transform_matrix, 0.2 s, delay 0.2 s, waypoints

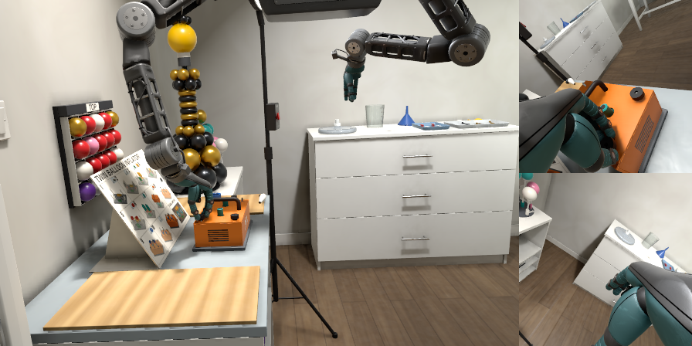R 370 -139 394, 0 0 -100, 100 -1 0, 96, tips 15 -12 123, 21 106 124, 4 106 125, -13 107 122. L -115 362 108, -1 0 -100, -83 55 1, 15, tips 16 -30 124, 24 -58 125, 6 -62 125, -10 -43 56. Base. Camera -1239 100 476, 97 7 -22, 6 -100 -6
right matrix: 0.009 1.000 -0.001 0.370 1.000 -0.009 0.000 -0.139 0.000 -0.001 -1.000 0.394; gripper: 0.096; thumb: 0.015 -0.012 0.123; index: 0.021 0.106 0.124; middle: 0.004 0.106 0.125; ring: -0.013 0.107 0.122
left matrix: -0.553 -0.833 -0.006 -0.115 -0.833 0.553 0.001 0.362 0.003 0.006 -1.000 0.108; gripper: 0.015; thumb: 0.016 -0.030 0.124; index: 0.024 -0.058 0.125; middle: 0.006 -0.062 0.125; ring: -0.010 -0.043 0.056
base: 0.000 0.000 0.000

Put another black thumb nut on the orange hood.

right matrix: 0.000 1.000 0.000 0.370 1.000 0.000 0.000 -0.139 0.000 0.000 -1.000 0.393
left matrix: -0.958 -0.286 -0.005 -0.114 -0.286 0.958 0.008 0.364 0.002 0.009 -1.000 0.108; gripper: 0.000; thumb: 0.014 -0.044 0.120; index: 0.023 -0.053 0.123; middle: 0.006 -0.056 0.123; ring: -0.010 -0.042 0.057
